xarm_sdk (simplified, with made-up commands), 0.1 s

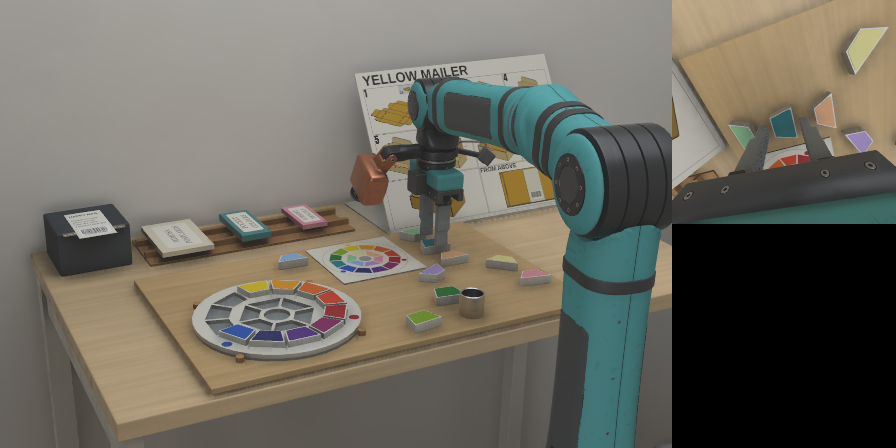R 583 94 44, 0 0 -100, -96 -28 0, 44. Camera -981 401 667, 93 -8 -36, -9 -100 0
arm.set_servo_cartesian([582.5, 94.0, 43.7, 179.9, 0.2, -74.0])
arm.set_gripper_position(339)

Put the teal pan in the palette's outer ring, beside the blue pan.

arm.set_servo_cartesian([583.6, 94.3, 33.5, 179.9, 0.2, -74.0])
